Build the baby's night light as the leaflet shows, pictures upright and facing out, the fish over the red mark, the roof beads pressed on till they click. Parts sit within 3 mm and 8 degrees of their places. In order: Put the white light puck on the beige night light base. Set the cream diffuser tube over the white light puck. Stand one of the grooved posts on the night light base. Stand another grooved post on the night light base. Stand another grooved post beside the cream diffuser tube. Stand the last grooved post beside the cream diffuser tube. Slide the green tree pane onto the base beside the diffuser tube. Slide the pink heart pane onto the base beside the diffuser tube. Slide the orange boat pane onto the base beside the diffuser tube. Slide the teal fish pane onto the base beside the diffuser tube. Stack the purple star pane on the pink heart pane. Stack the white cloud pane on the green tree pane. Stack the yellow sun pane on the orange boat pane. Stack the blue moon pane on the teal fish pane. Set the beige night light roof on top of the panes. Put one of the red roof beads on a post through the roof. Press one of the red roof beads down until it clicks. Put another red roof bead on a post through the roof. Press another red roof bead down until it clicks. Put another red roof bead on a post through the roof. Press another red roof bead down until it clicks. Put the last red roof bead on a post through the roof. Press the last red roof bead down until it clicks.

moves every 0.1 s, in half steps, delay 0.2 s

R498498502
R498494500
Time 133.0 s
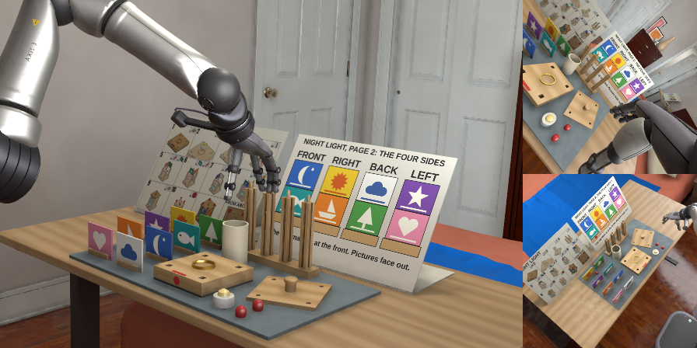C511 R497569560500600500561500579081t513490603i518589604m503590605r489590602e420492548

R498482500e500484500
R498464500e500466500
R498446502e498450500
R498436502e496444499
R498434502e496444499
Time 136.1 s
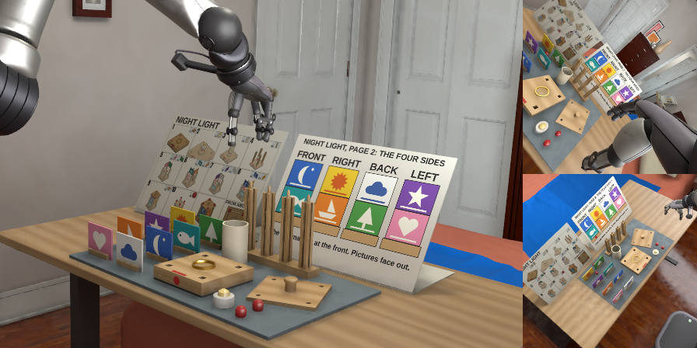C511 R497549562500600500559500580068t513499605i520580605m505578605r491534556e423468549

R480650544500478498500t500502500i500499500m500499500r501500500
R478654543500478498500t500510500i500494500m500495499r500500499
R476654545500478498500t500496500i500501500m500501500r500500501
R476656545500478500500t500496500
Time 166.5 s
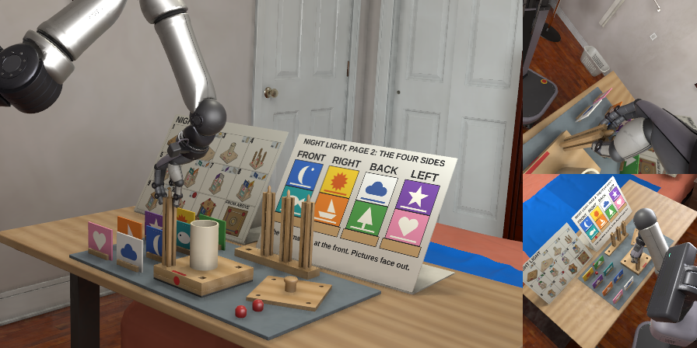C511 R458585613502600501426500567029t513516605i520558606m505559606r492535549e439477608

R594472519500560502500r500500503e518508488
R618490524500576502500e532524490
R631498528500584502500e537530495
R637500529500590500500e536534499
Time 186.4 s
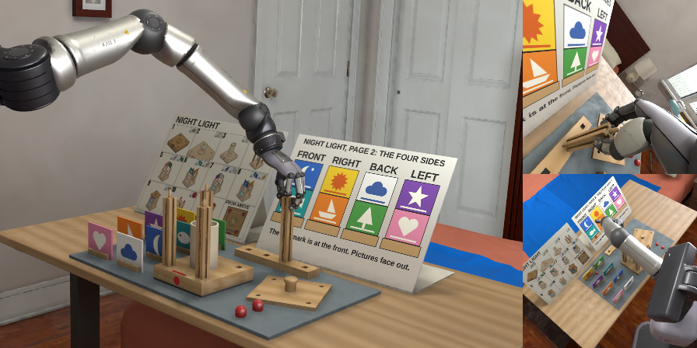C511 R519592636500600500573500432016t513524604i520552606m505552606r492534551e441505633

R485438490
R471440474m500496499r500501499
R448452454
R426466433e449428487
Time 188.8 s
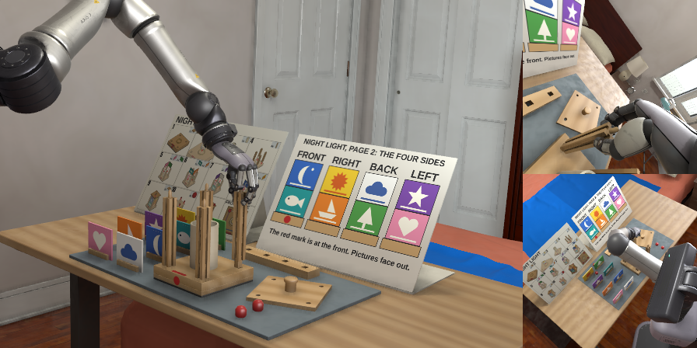C511 R494586613502600497576496435016t513524604i520552606m505552606r492535549e423489636

R498512500
R498512500t500508499m500496498r499501499
R498510500
hold
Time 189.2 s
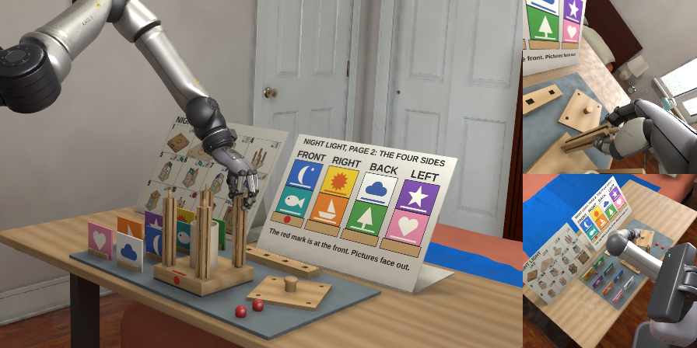C511 R494588613502600497576496435016t513524604i520552606m505552606r492535549e424490637

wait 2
R498498500t500505499i500497499m500497499
R498496500t500501500i500499500m500499500
R498492500t500499500i500501500m500501500
R498488500t500498500i500503500m500503500
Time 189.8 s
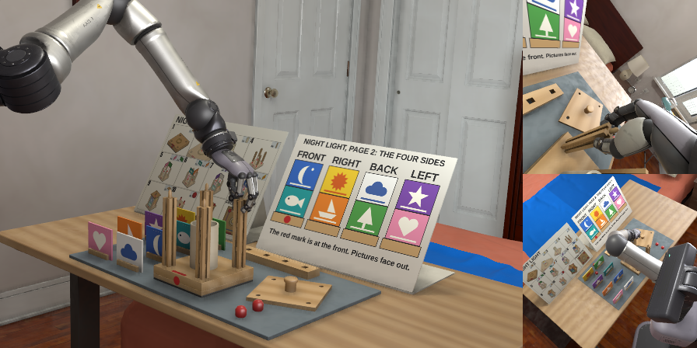C511 R494589613502600497576496435016t512523605i520552606m505552606r491536548e424491637

R498474500t500497500i500504500m500504500
R498458502500498498500t500495500i500506500m500506500r500500501
R499436510500492500500i500506500m500507500r500499504
R499426524500482500500t500497499
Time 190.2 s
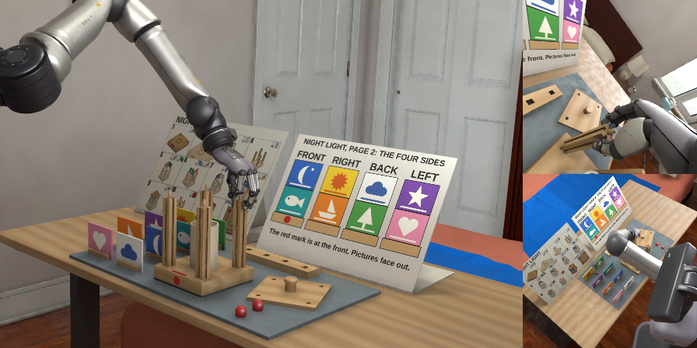C511 R494587614502600497576496435023t512521605i520556606m505556606r491536548e424490637

R503452553500464500500r500499504
R507492584500444500500r501499504
R507530608502428502500
R506552620502418502500
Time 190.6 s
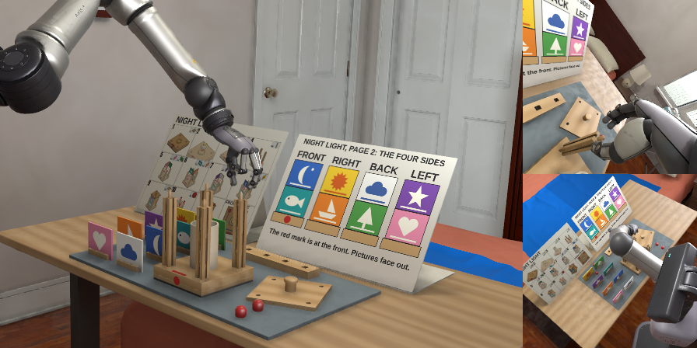C511 R494578621503600497586496449032t512517604i520561606m505562606r491535553e419483633

R497560623502416502500t500501500
R486564619502414502500
R472564617502414502500e499552538
R458564613502414502500m500499499e493558539
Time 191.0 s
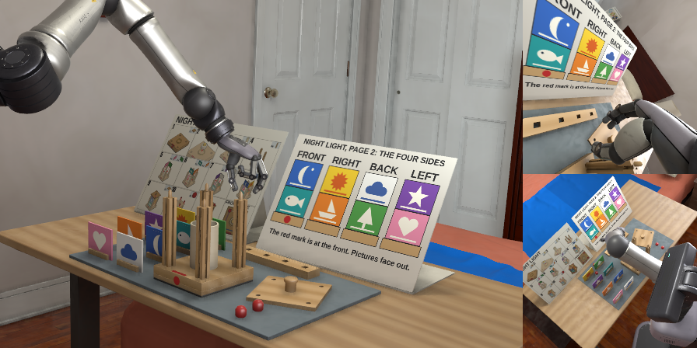C511 R495586638502600499599498487031t512517604i520561606m505562606r492534555e420487636

R445564609502414502500
R433564606502414502500
R430560597502418502500
R431554587502426502500
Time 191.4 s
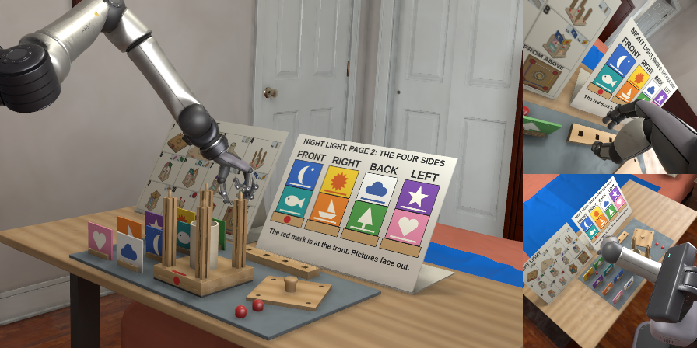C511 R489596656501600500594499535030t512518604i520561606m505561605r492534555e419495642

R444544567500442502500
R459530549500458500500
R476516527500476500500
hold
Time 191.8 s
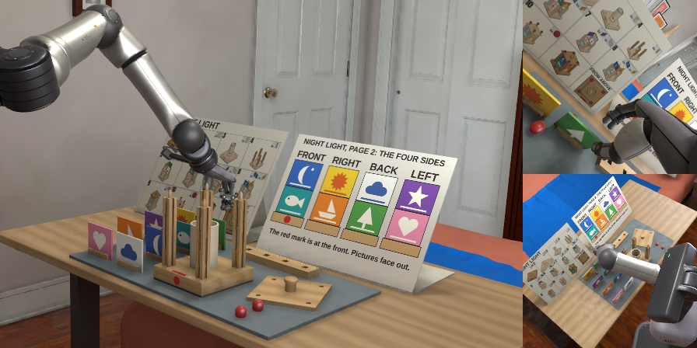C511 R479605670500600500573500568030t512518604i520561606m505561605r492534555e416504647

R494500503502496500500
hold
hold
R498498500500500500500
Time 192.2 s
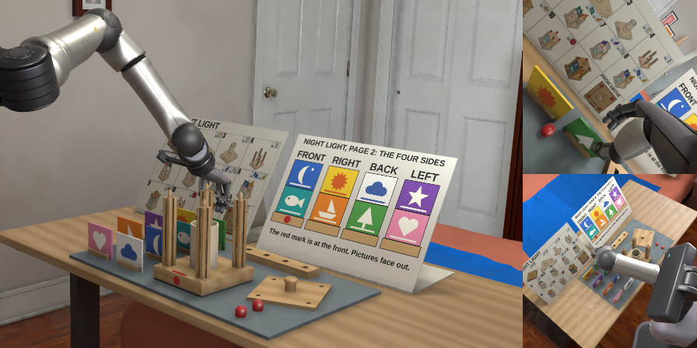C511 R476607673500600500567500574030t512518604i520561606m505561605r492534555e416506647

hold
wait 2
R498508498t500504500i500494499m500496500
R501518496500502500500
R501526496t500504500i500495500m500496500
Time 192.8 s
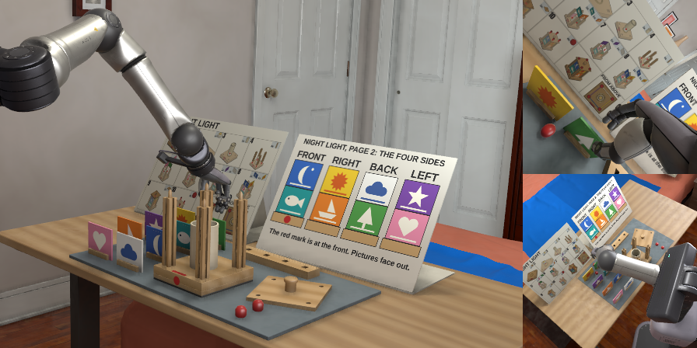C511 R476607673500600500567500574028t512519604i520559605m505560605r492534555e416506647

R500526498t500504500i500496500m500496500
R498518500i500496500m500496500
Rt500503500i500495500m500496500
Rt500504500i500496500m500496500
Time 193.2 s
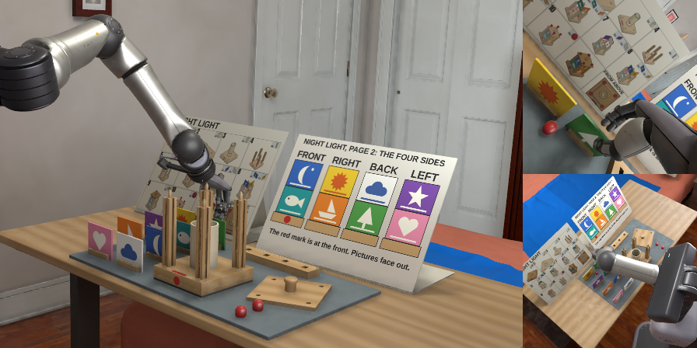C511 R477611672500600500568500573017t512524604i520553605m505554605r492534555e417510648

Ri500496500m500496500
Rt500504500i500495500m500495500
Rt500504500i500495500m500495500
Rt500504500i500495500m500495500
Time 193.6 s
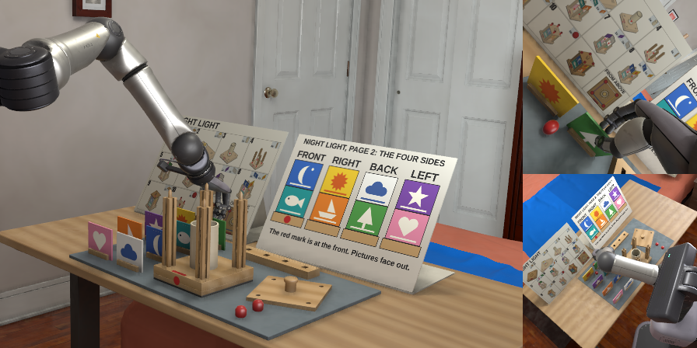C511 R477612672500600500568500573008t513528604i520548605m505549605r492534555e417510648

Rt500504500i500496500m500495500
Rt500501500i500499500m500497500
Rt500504499i499498499m500499499
Rt501508497i499497498m500499498r500500497
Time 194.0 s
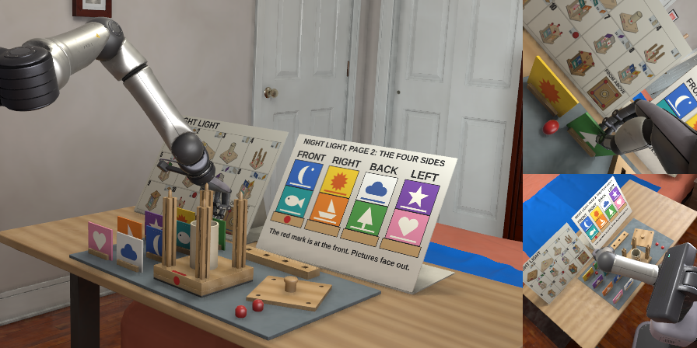C511 R477612672500600500568500573002t513530605i520544606m505544606r492534555e417510648

hold
Rt501508498i499495499m499497499
Rt500506498m499496499r500500498
R498486500r500500498
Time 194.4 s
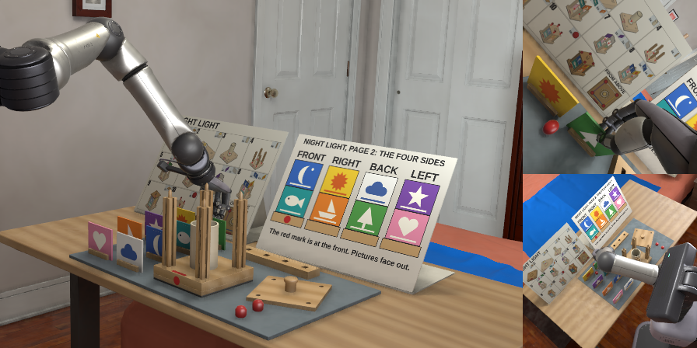C511 R477612672500600500568500573001t513532604i520544605m506545605r492534552e417510648

R498470500t501507498r500500498e490478497
R498446498500508500500
R496426497500524500500m500498499r500501498
R497408494500544500500
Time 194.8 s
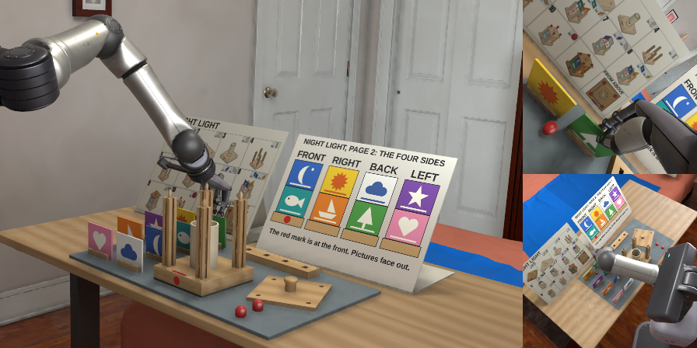C511 R477608672500600500569500573000t513531604i520543606m505544605r492534550e416507648

R497392490500564500500
R500382482498578500500
R501380476498586500500
R503386466500590500500
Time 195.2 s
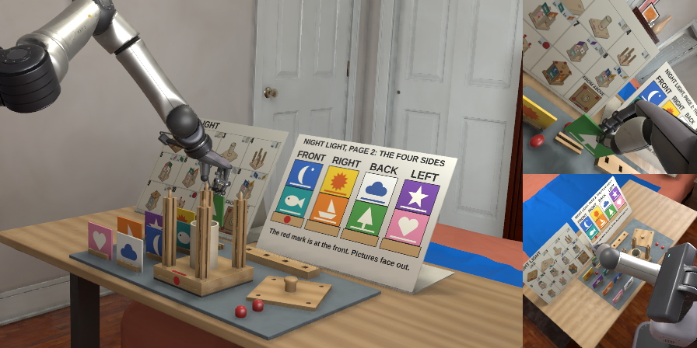C511 R477595672500600501584500554000t513531604i520543606m505544605r492535548e413497644

R502394458500592500500
R503406448500592500500
R504416442500592502500
R505426432500592502500e493472475
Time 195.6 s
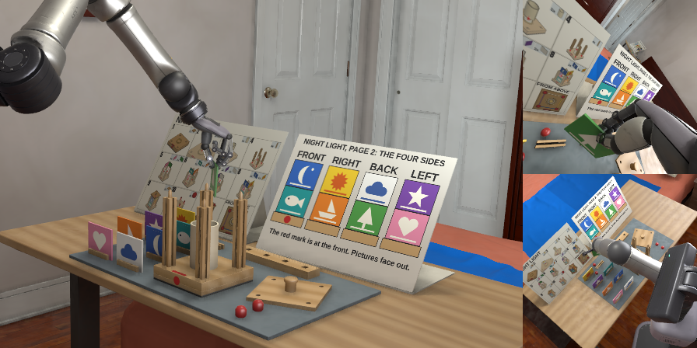C511 R478575665500600501600500499000t513531604i520543606m505544605r492535548e409479633

R508436424500592502500e500480482
R510446415498592500500e506488487
R511456409498592500500
R511462403498592500500
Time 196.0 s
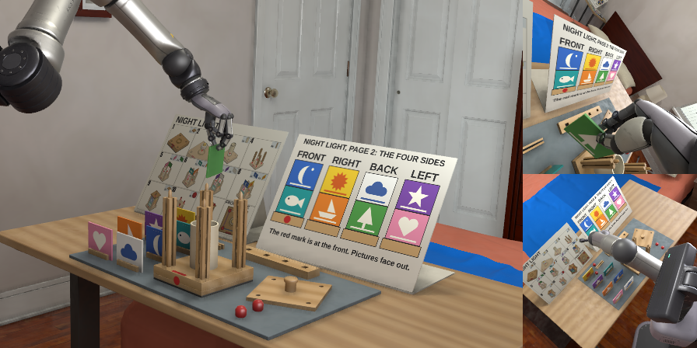C511 R480564653500600501586500450000t513531604i520543606m505544605r492535548e408475630

R512466399500594500500
R512470399500592500500
R512472401500590500500
R510478413500586500500
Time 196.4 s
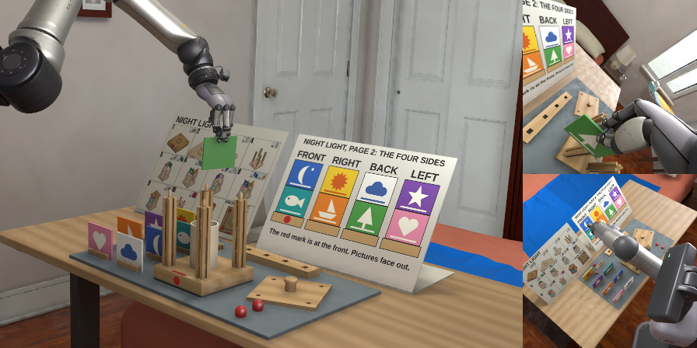C511 R482558637500600501549500413000t513531604i520543606m505544605r492535548e411475628

R508484430500582500500e548510490
R503494448500578500500
R501504466498576502500
R501514478498576502500
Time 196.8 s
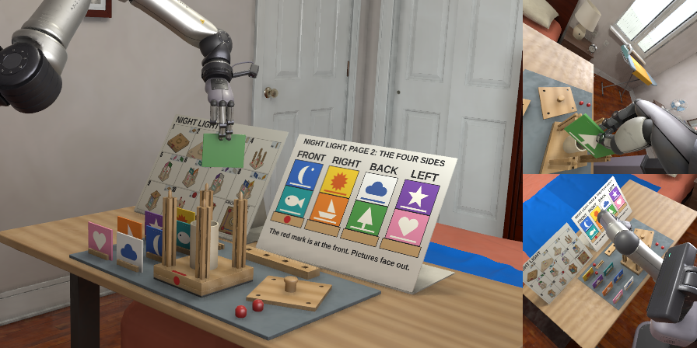C511 R484555625500600501504501400000t513531604i520543606m505544605r492535548e418476627

R500520488500578500500
R499524494500580500500
R498526498500578500500
R498526498500568500500
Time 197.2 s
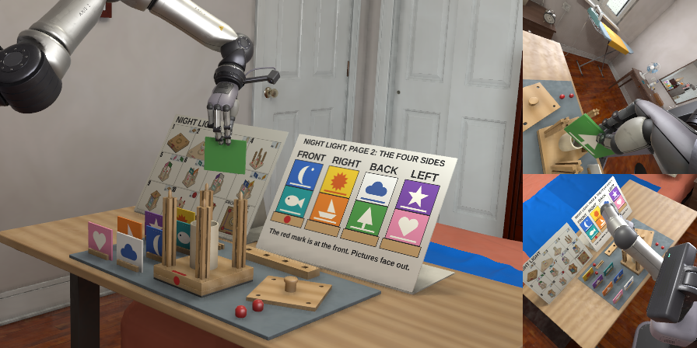C511 R484558622500600500460500408000t513531604i520543606m505544605r492535548e427482628

R498526500500548500500
R496522499500528500500
hold
hold
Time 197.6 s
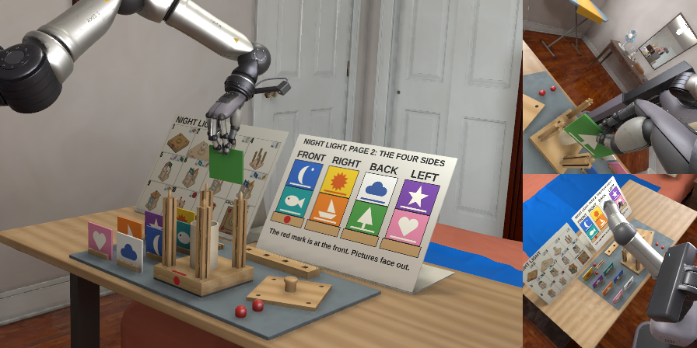C511 R485563622500600500434500425000t513531604i520543606m505544605r492535548e433487628

R498500500
hold
hold
R498478500
R498460500
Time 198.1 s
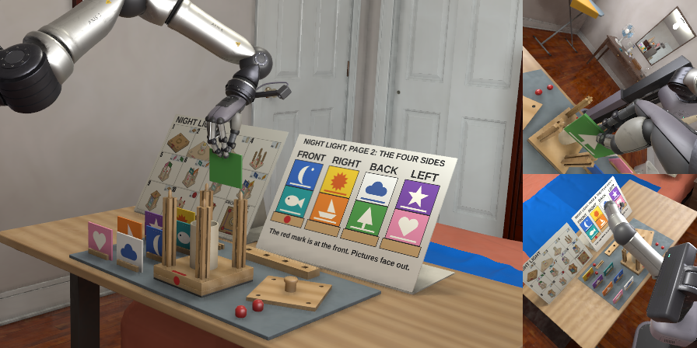C511 R484564622500600500432500426000t513531604i520543606m505544605r492535548e433487628

R498446500e492476485
R496448499
R496464497t500507498i498495498
hold
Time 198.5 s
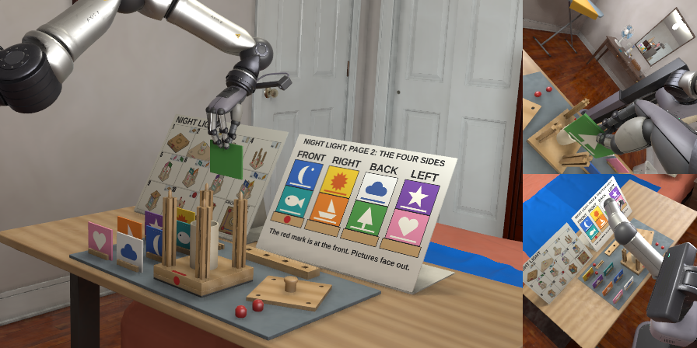C511 R484557622500600500432500426000t513531604i520543606m505544605r492535548e432484627

R498492500
hold
hold
hold
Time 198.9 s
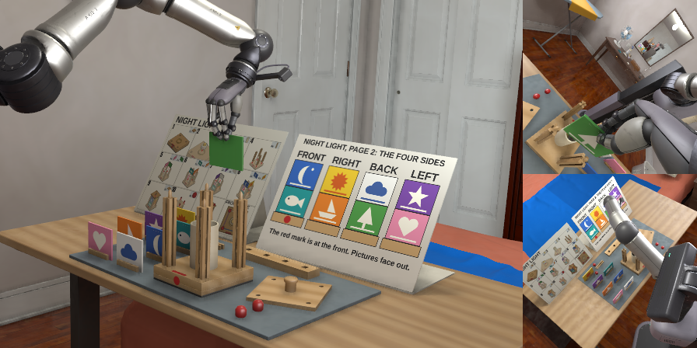C511 R484555622500600500432500426000t512531604i519543606m505544605r492535548e432483626

B504499500
B515496501
B526493502
B529493503
B520495502
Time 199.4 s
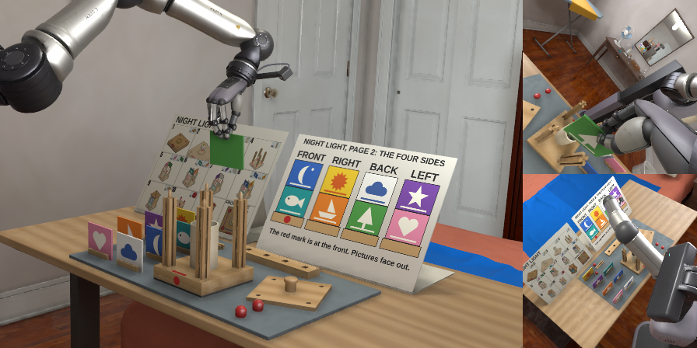C511 R486554624500600500432500426000t512531604i519543606m505544605r492535548e435483631

hold
hold
hold
hold
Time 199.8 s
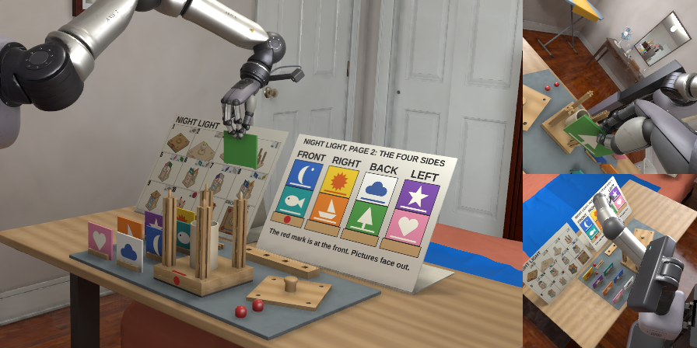C511 R491555634499600499433499426000t512531604i519543606m505544605r492535548e437483636

hold
hold
hold
hold
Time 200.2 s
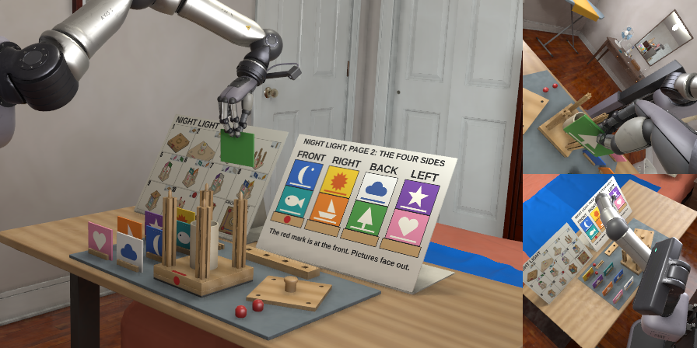C511 R490554632500600500433500426000t512531604i519543606m505544605r492535548e437483636

R493484491500502500500
R488476484498504500500
R476486468494506501500
R464506451490510503500t502508498
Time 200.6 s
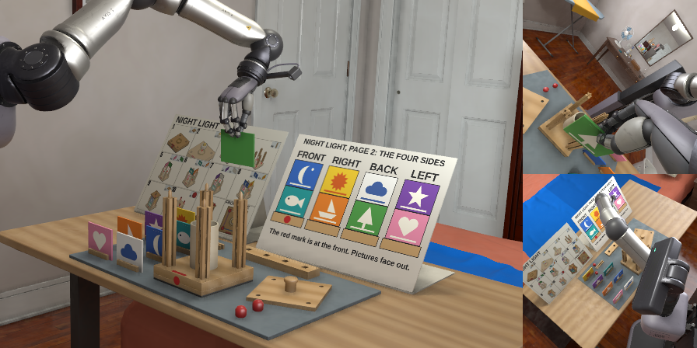C511 R490554631500600500432500426000t512531604i519543606m505544605r492535548e437482635

R463518448490510503500
R470520457492508503500
R481512475
R489506488496502501500
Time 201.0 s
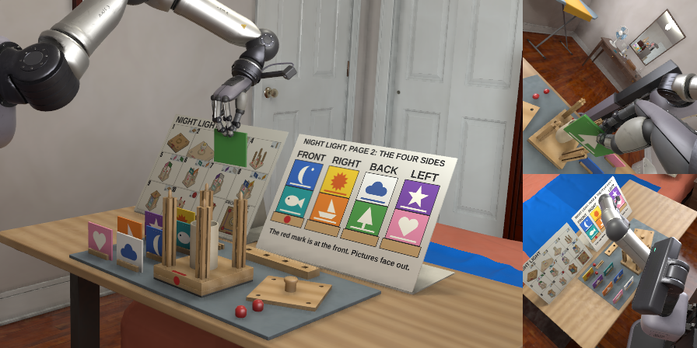C511 R485554624499600495429495430000t512531605i519543606m505545605r492535548e434481635

hold
hold
R498498500
hold
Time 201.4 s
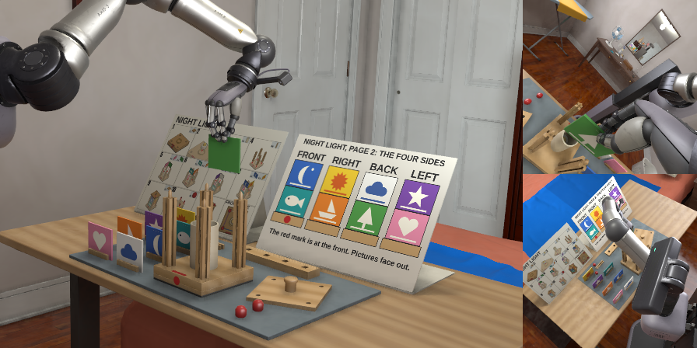C511 R484556622498600493428493431000t512531605i519543606m505545605r492535548e434481636

R498506500
R498522500
R498536500
R500542500
R500534500
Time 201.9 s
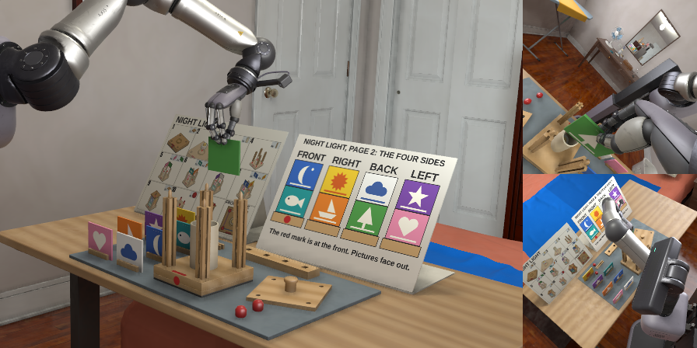C511 R484558622497600493428493431000t512531605i519543606m505545605r492535548e434482636

R498520502
R498508502
hold
hold
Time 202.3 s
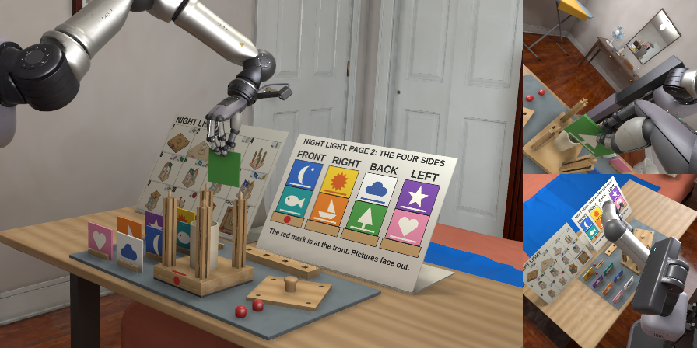C511 R484563622497600493428493431000t512531605i519543606m505545605r492535548e436484637

R494512503493504489500
R489524507487508478500
R487530508483506475500
R487526508485504480500
R489516509493502491500
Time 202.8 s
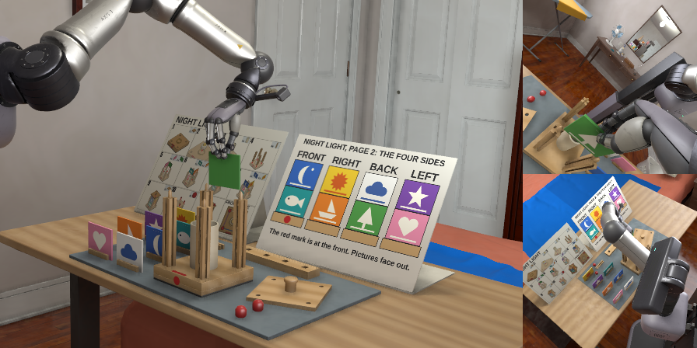C511 R484565622502599490427495432000t512531605i519543606m505545605r492535548e435485639

R489508507502500500500
R494502503509500509500
R496500499514500514500
R503502494516500516500
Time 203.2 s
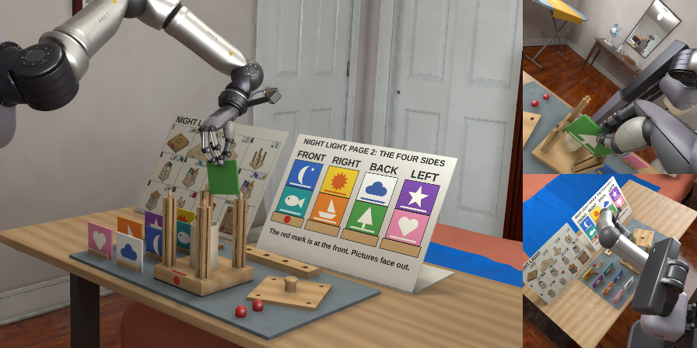C511 R482569624509598484425497434000t512531605i519543606m505545605r492535548e432488643

R507506491514500514500
R510514487511500512500
R510516487
R505512493e520504489
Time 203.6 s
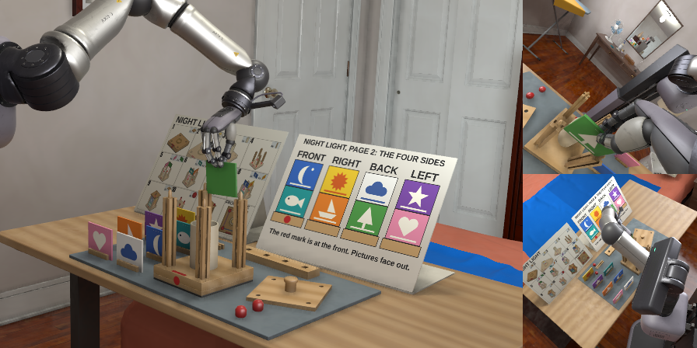C511 R483570623500600493425495433000t512531605i519543606m505545605r492535548e437487639

R501506496
hold
hold
hold
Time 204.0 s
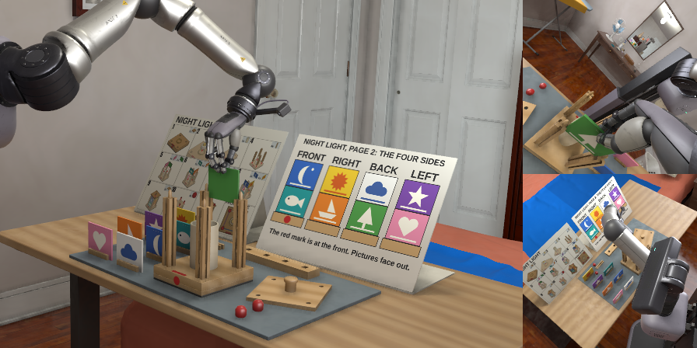C511 R484572622498600495426495433000t512531605i519543606m505545605r492535548e439487638

hold
R500516498502500500500
R500536498i500496498
R500556498499500504500
R500564500495500507500
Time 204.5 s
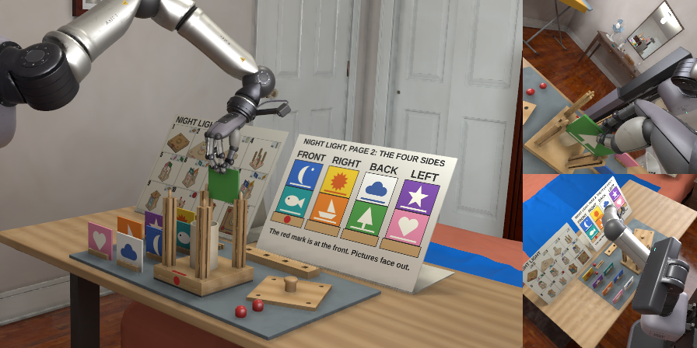C511 R484573622498600495426495433000t512531605i519543606m505545605r492535548e441489638

R502568502488500514500
R501566504481500522500
R501562504476500527500
R503560505474500529500
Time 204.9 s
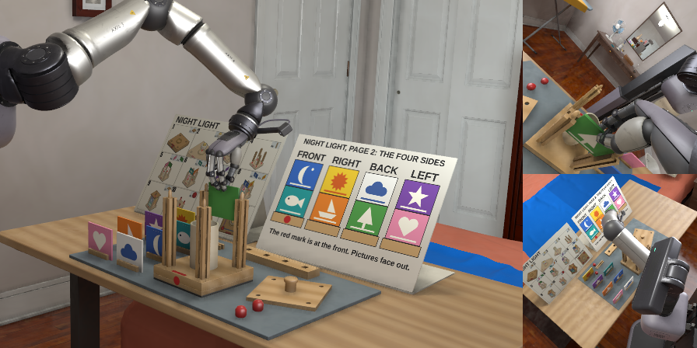C511 R484584622493599491426489434000t512531605i521543605m505545605r492535548e446499640

R503560505474500529500
R502562502476500527500
R500560500483500520500
R498554500490502511500
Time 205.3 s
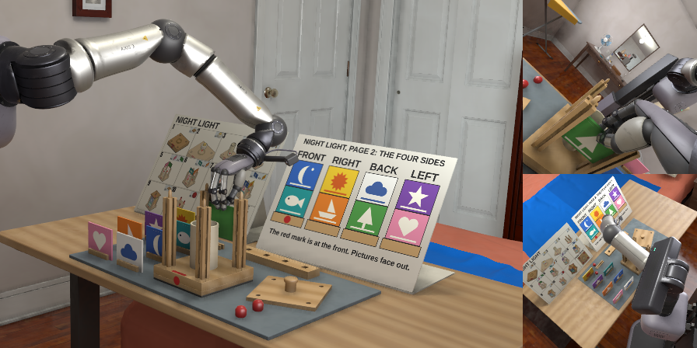C511 R484594622477594476430467437000t512531605i521543605m505545606r492535548e453517641

R498542500
R498530500
R498518500500500500500
hold
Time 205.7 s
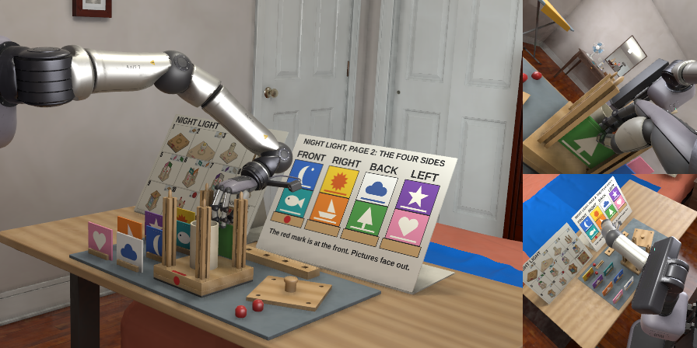C511 R485602622470591471432458440000t512532605i521544605m505545606r492535548e455528640

hold
hold
R496496497t501505499i498496499
R498494500t500502500i499499500m500499500
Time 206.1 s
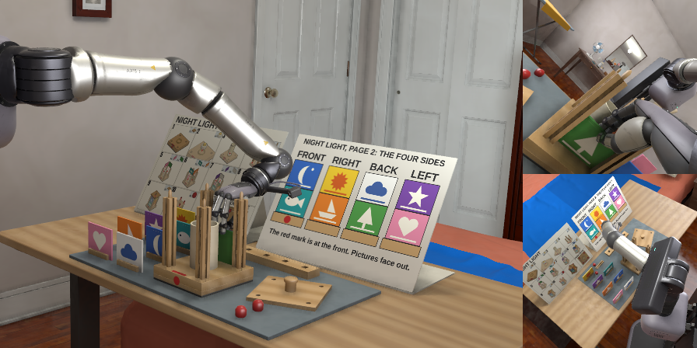C511 R485604623470591471432458440000t512532604i521544605m505545606r492535548e455529639

Rt500499500i500501500m500501500
R500494502t500498500i501502500m500502500
R502494502t500497499i501504500m500503499
R502492502t500496500i500505500m500504500
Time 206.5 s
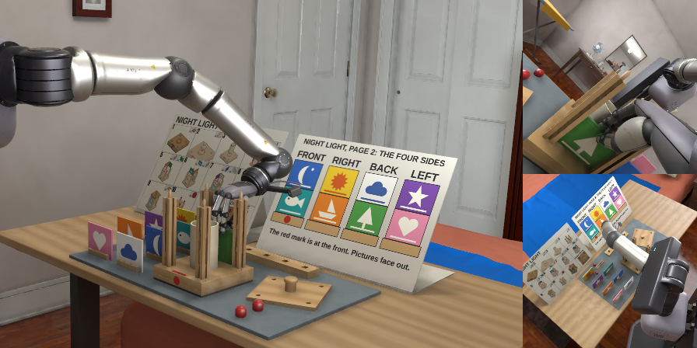C511 R485604623470591471432458440004t512530605i521545606m505547606r492535548e455528639

R502482502t500492500i500511500m500509500r500499503
R500468500t501494500i499508499r500499505
R498450500
R496434499r500500504
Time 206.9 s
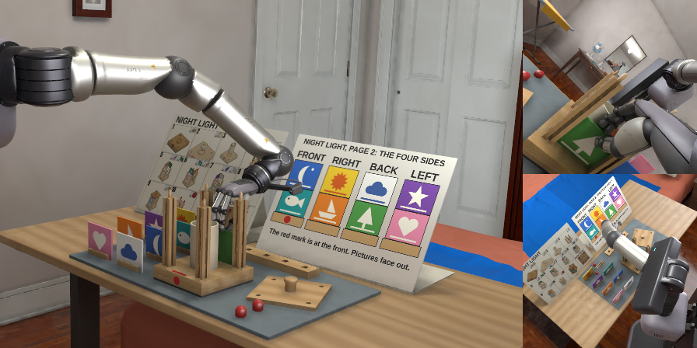C511 R485601623470591471432458440019t512523605i521555606m505555606r492534551e455527639

R496412499m500500499
R498394500
R498388500
R498394500
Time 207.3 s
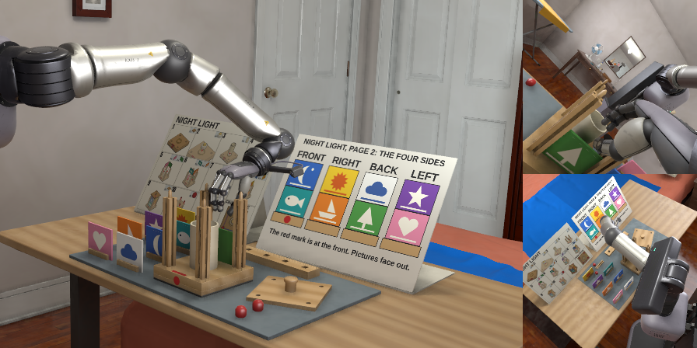C511 R485589623470591471432459440021t513522604i520556605m505556605r492534555e453517641

R496414497
R496436497
R496462499e499476492
R498482500
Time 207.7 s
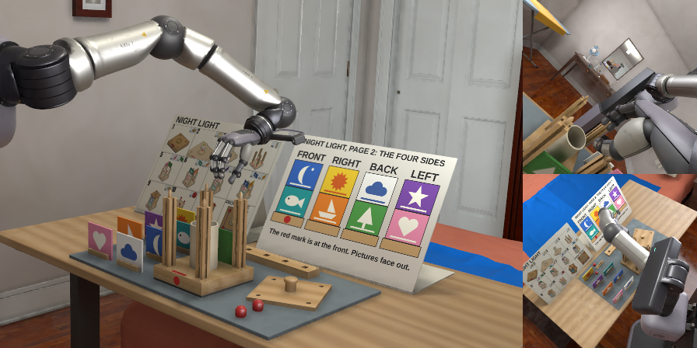C511 R485575623471591471432459440021t513522604i520556605m505556605r492534555e450508641

hold
hold
hold
B499500499
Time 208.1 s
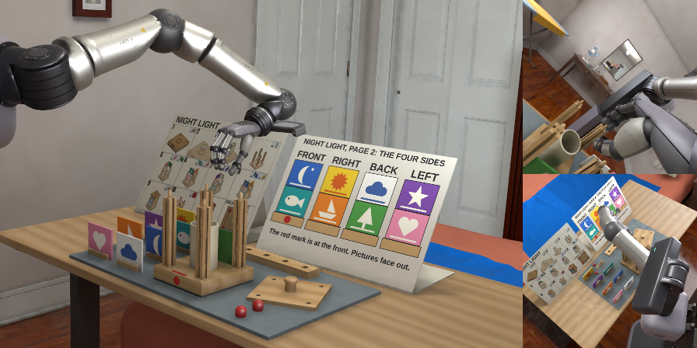C511 R485572623470591471432458440021t513522604i520556605m505556605r492534555e450505640

B492498494
B480496483
B465494471
B453492461
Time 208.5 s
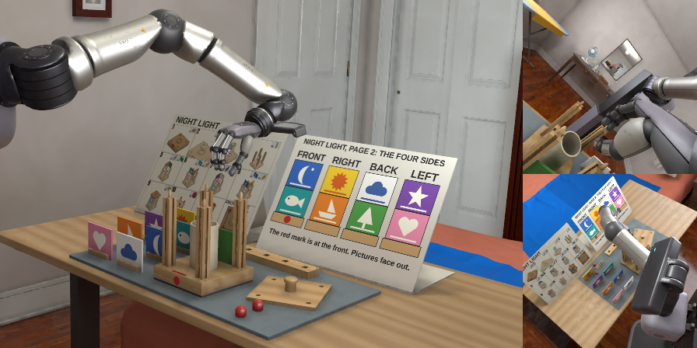C511 R486572618470591471431458441021t513522604i520556605m505556605r492534555e451505634

B444491455
B441490452
B441490452
B446491455
